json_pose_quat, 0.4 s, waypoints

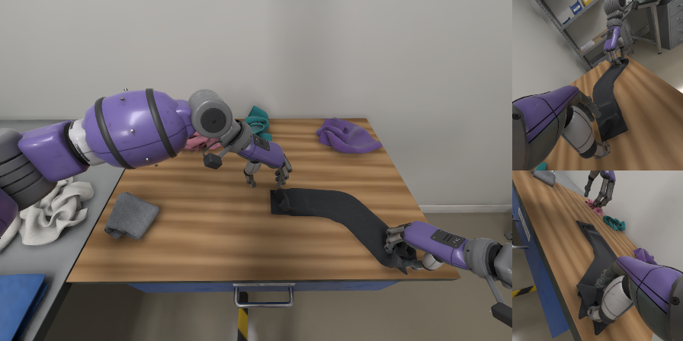R 318 -330 817, 4 2 -100, 83 55 5, 24, tips 15 26 124, 21 65 126, 4 65 125, -12 62 122. L 464 -25 902, 0 0 -100, -10 99 0, 48, tips 15 -15 124, 21 -79 126, 4 -79 125, -13 -79 122. Base. Head 0 50. Camera 165 0 1303, 64 0 -77, 0 -100 0
{"right": {"position": [0.318, -0.330, 0.817], "rotation": [0.012, 0.472, 0.881, 0.020], "gripper": 0.024, "thumb": [0.015, 0.026, 0.124], "index": [0.021, 0.065, 0.126], "middle": [0.004, 0.065, 0.125], "ring": [-0.012, 0.062, 0.122]}, "left": {"position": [0.464, -0.025, 0.902], "rotation": [0.001, -0.052, 0.999, -0.002], "gripper": 0.048, "thumb": [0.015, -0.015, 0.124], "index": [0.021, -0.079, 0.126], "middle": [0.004, -0.079, 0.125], "ring": [-0.013, -0.079, 0.122]}, "base": [0.000, 0.000, 0.000], "head": [-0.001, 0.871]}

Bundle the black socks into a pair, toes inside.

{"right": {"position": [0.321, -0.329, 0.815], "rotation": [0.010, 0.472, 0.881, 0.018], "gripper": 0.008, "thumb": [0.015, 0.034, 0.124], "index": [0.021, 0.054, 0.125], "middle": [0.004, 0.057, 0.125], "ring": [-0.012, 0.052, 0.122]}, "left": {"position": [0.465, -0.025, 0.902], "index": [0.021, -0.078, 0.126], "middle": [0.004, -0.078, 0.125]}, "head": [-0.002, 0.868]}
